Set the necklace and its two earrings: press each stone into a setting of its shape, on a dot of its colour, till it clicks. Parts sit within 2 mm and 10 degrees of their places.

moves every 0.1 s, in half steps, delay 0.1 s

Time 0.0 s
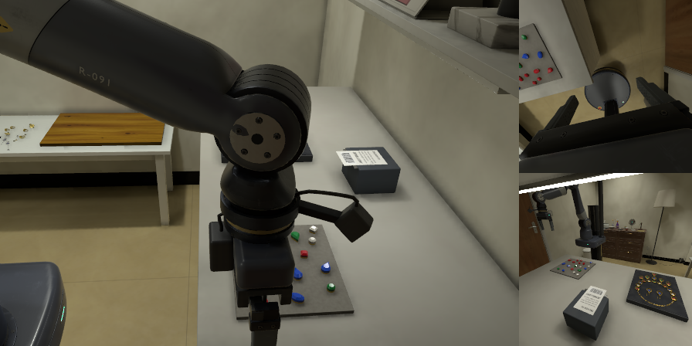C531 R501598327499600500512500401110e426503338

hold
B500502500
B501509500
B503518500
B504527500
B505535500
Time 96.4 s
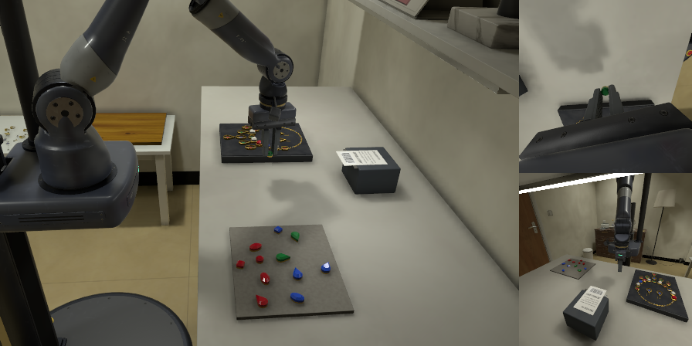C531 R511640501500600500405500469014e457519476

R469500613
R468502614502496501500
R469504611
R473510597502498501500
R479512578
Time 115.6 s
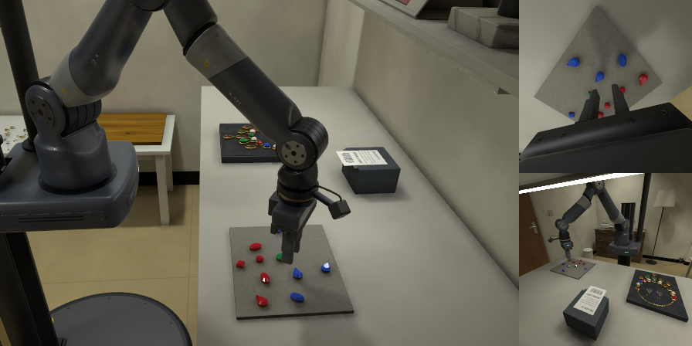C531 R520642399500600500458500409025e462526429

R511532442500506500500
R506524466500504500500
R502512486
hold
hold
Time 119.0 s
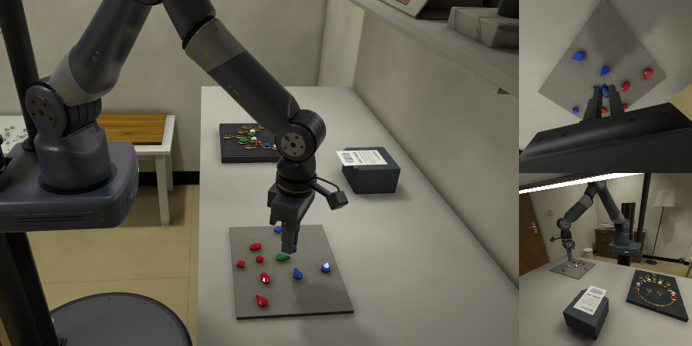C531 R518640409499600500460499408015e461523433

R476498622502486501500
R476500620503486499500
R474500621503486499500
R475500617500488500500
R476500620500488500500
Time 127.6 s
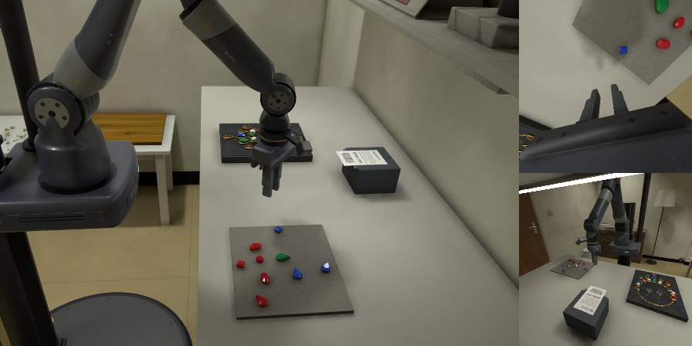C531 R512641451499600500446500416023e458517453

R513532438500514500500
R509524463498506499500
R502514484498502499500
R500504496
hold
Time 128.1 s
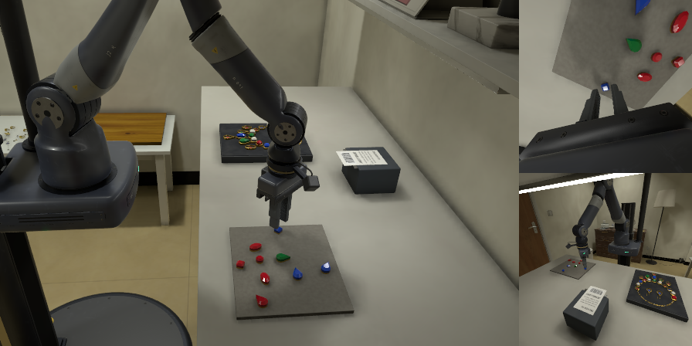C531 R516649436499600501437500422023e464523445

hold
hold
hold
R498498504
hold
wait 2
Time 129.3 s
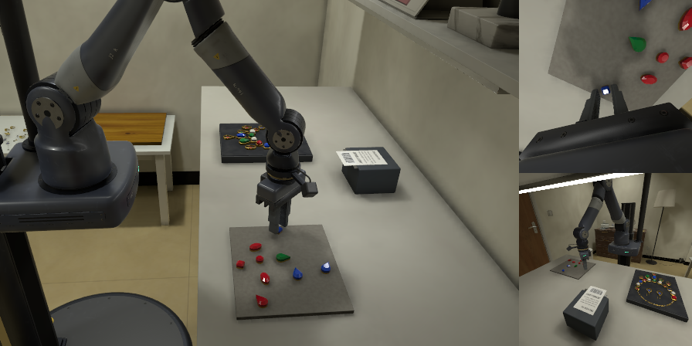C531 R516653436500600501437500422023e467525445

hold
R498498499500500500477
hold
hold
hold
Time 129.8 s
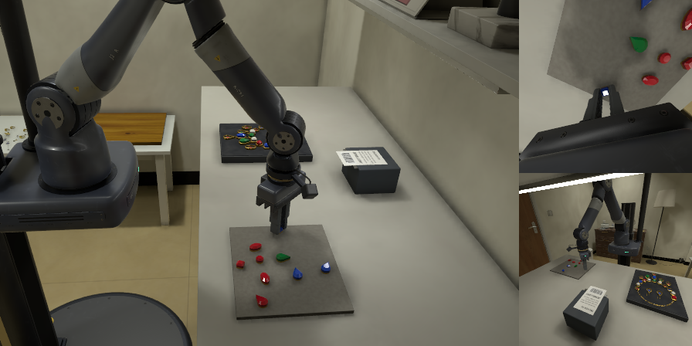C531 R516653436500600501437500422014e467525445

hold
hold
R498482499
R497464501
R496454509
R495456522500496500500
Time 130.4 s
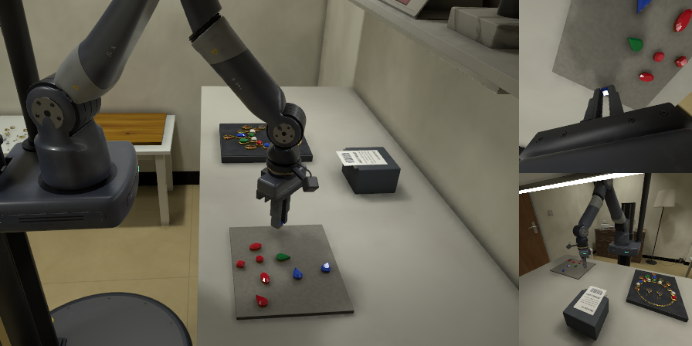C531 R516648437500600501437500423013e465523445

R496464546500492500500
R494470571500486500500
R493480601500482500500
R492488620500478500500
R490494630500476500500
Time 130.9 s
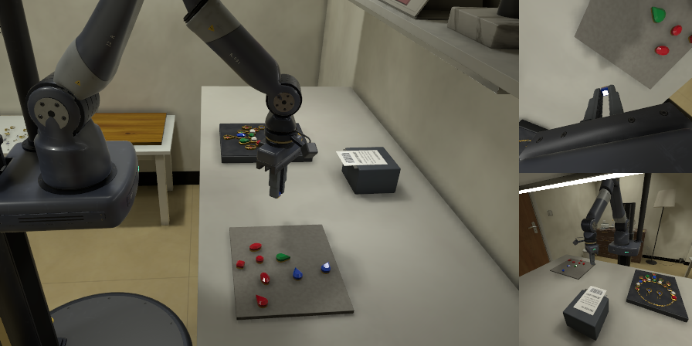C531 R514640456500600500446500416013e459518454

R490496630502476501500
R490498630502476501500
R491500626502478501500
R492500631503476499500
R490500628503476499500
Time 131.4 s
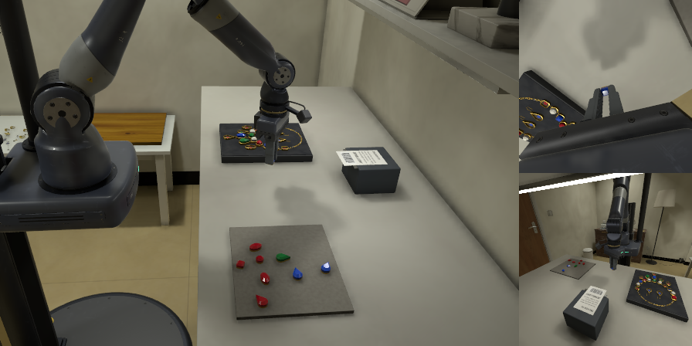C531 R512640491499600500467499406013e457518471

R490498628500476500500
R491498626500478500500
R490498628502476501500
R491500626502476501500
R490502630502476501500
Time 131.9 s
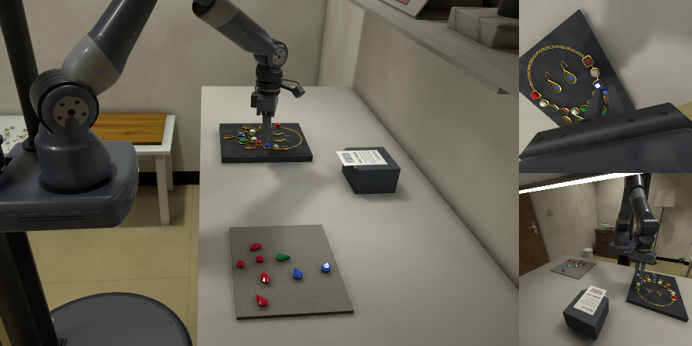C531 R510640527499600499489499401013e457524489

R490504624503478499500
R491508606501480498500
R493512590500484500500
R496512561502488501500
R497508533
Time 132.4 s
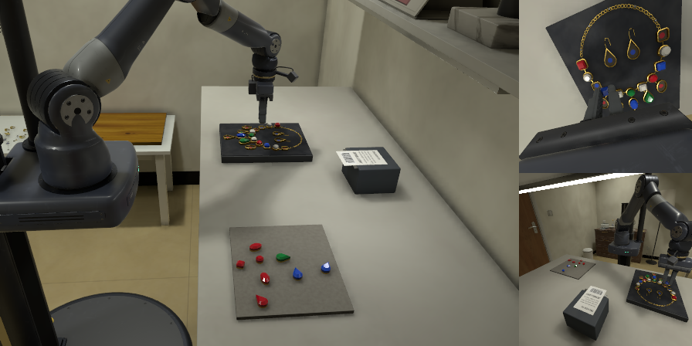C531 R508642557499600499507499400013e457536506

R497502514
R498498504501498498500
hold
R499498497500500500500
hold
hold
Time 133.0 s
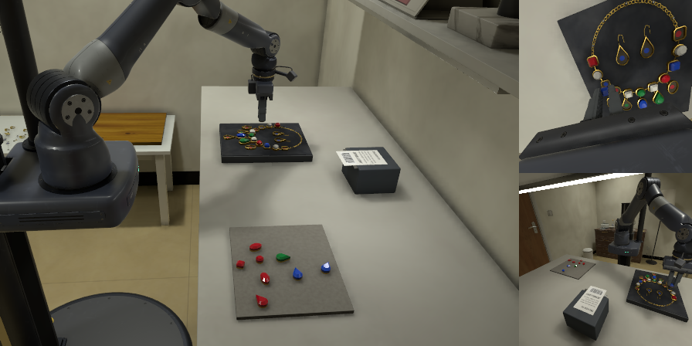C531 R507643560500600500510500400013e457539509

hold
hold
hold
R499498497
hold
R500498496
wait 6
R499510497
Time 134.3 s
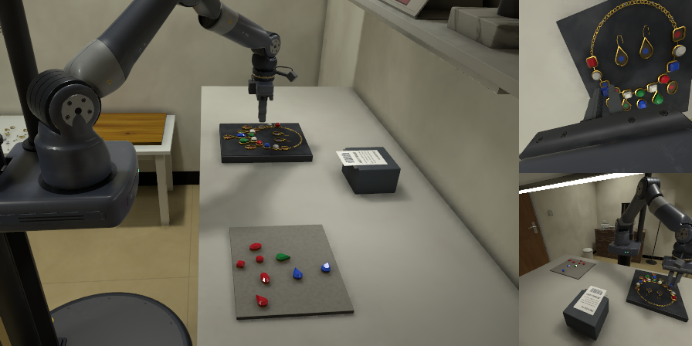C531 R507643559500600500510500400013e457538509

R499522497
R499520497
R500512500
R498506499
R499504497
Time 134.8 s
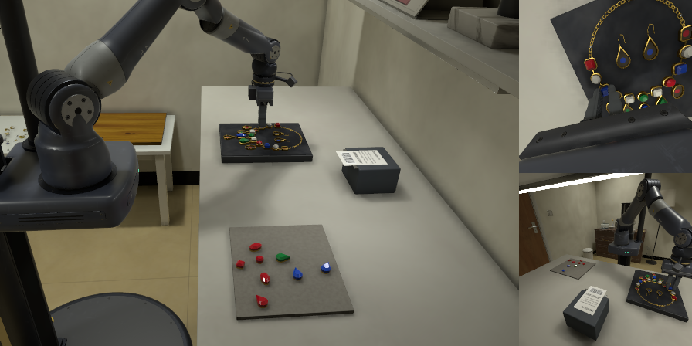C531 R508648559500600500510500400013e458541510

R499504497
R499504497
R499506497
R499510497
R499516497
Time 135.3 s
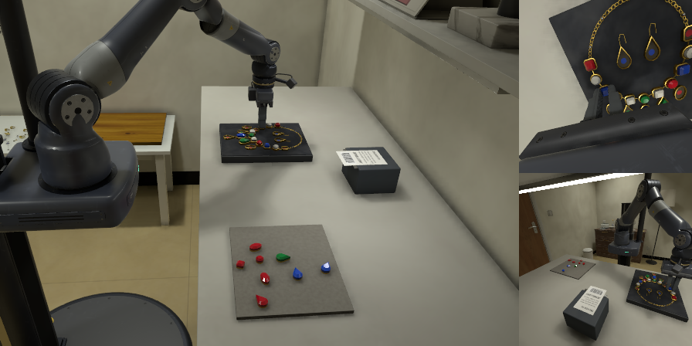C531 R508648559500600500510500400013e458541510

R499520497
R499512497
R499504497
R499498497
R499494497
R499492497
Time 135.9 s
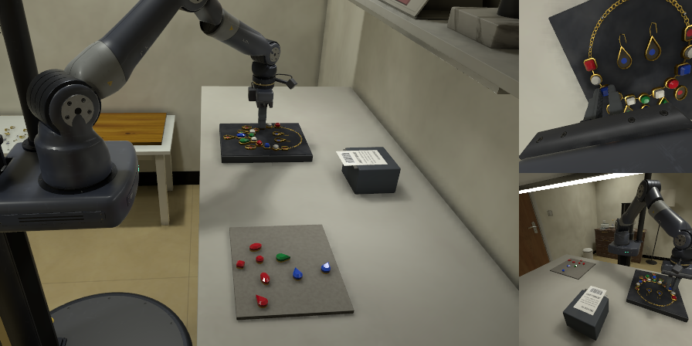C531 R508649559500600500510500400013e458541510

hold
hold
R499494497
R499496497
R499498497
hold
hold
R499498497500500500510
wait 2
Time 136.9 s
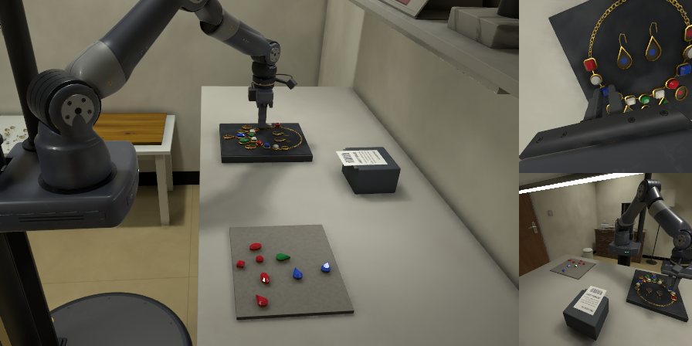C531 R508649559500600500510500400018e458541510

hold
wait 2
R499486497
R497474497
R498468488500498500500
R498470478
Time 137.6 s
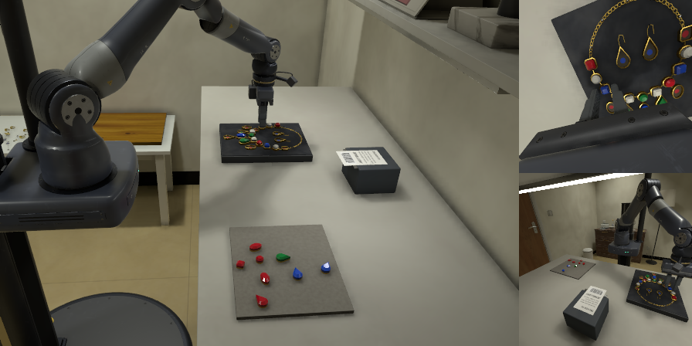C531 R508646559500600500510500400023e458540509

R498476454500496500500
R497478429500492500500
R497484402500490500500
R497490382500490500500
R497494376500490500500
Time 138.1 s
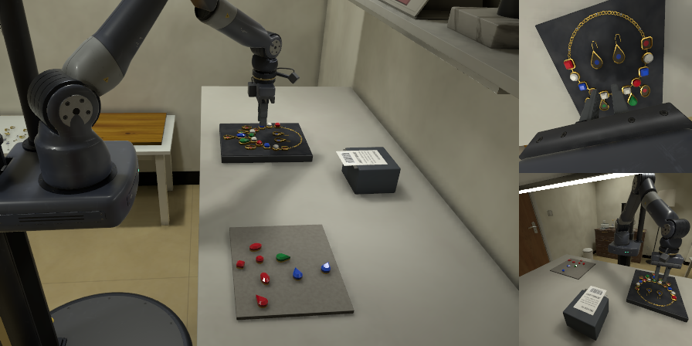C531 R507640544500600500515500401023e456530500

R498498374500488500500
R496500373498488499500
R495498375498488499500
R497498376498488499500
R497500371497488501500
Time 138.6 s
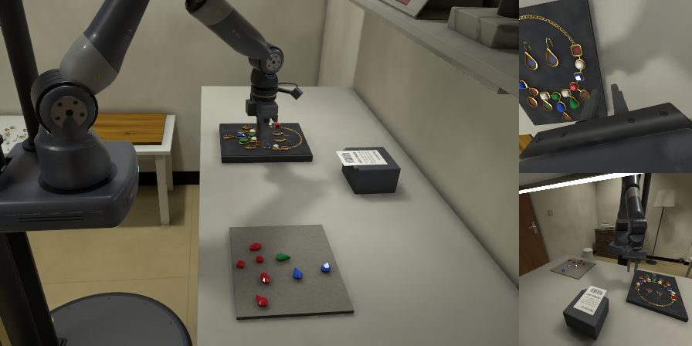C531 R507640510500600500526500403023e455519482

R498500374499490502500
R498498374500490500500
R497498376498488499500
R497498371498488499500
R496500373498488499500
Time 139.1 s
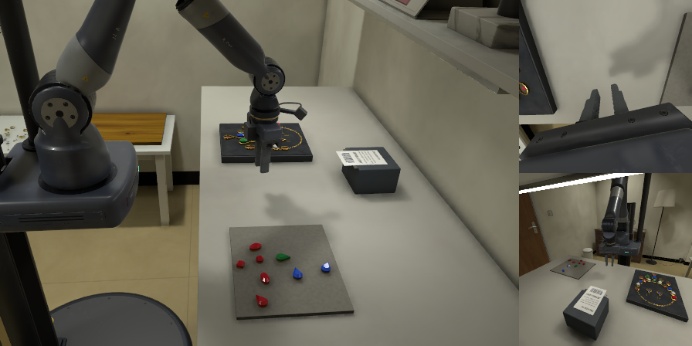C531 R506640475499600500537501407023e454515465

R497500371498488499500
R498498374498488499500
R498500374497488501500
R497506376497488501500
R499516376498488499500
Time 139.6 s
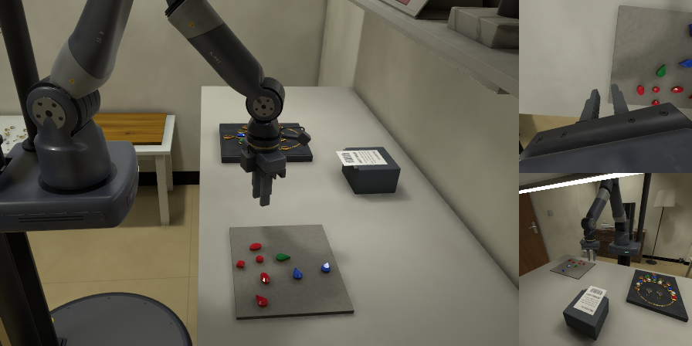C531 R505640441499600500547500412023e454514448

R499526392498490499500
R500532411498492499500
R500532437
R500526463500498500500
R500514485
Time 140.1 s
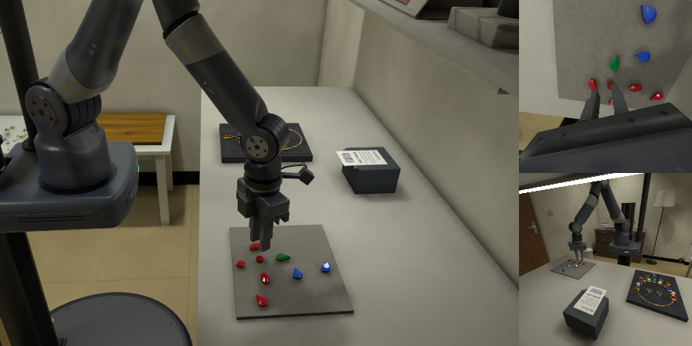C531 R505647414500600500554500416023e458520434

R500504496
hold
hold
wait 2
R498500504
hold
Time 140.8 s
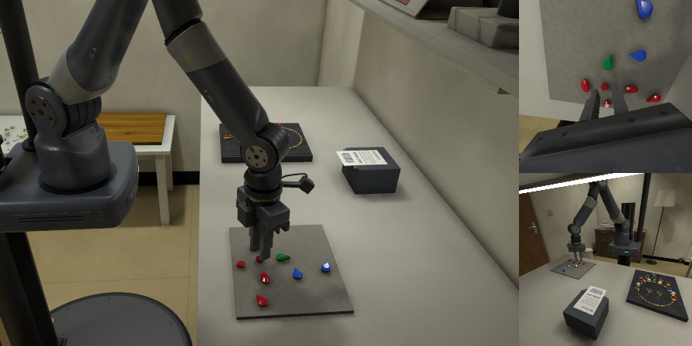C531 R505649412500600500555500416023e459522432

hold
hold
R500512500
R499524502499498502500
R499522502
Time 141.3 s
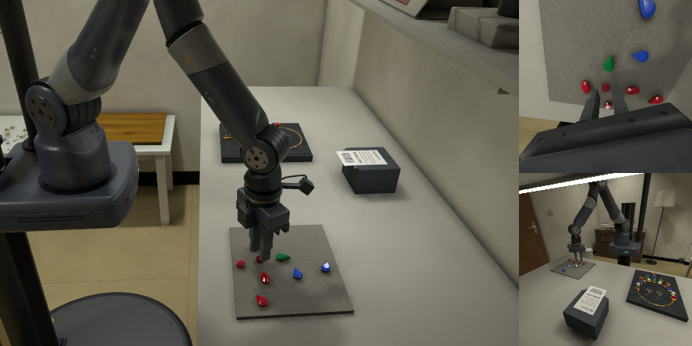C531 R505651412500600500555500416023e460522432

R500510500500500500500
hold
R498500499
R498500499500500500476
hold
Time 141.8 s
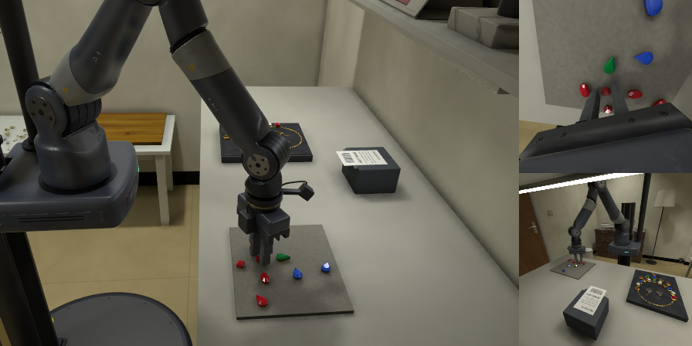C531 R505653413499600500555501417023e462524431

hold
hold
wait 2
R499480502
R499462502
R497456507
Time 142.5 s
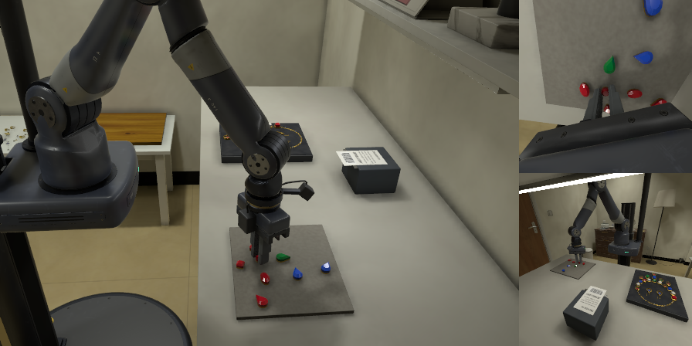C531 R505652413499600500555501417014e461523432

R498456521500498500500
R499462545
R498470568500496500500
R498480594500494500500
R497488611503492499500
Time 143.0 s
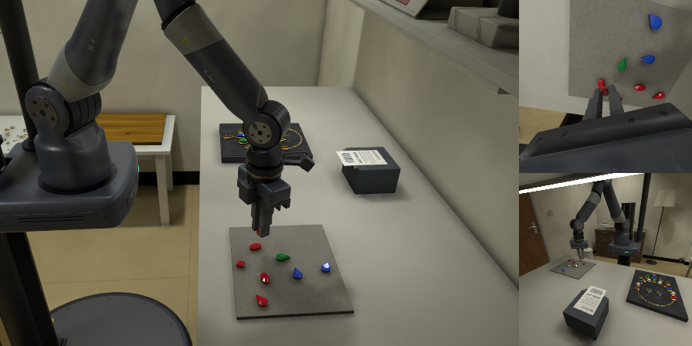C531 R505641422499600499557500418014e455517439

R497492622503492499500
R496496624502492501500
R498500620502494501500
R497500622503494499500
R498500620503492499500
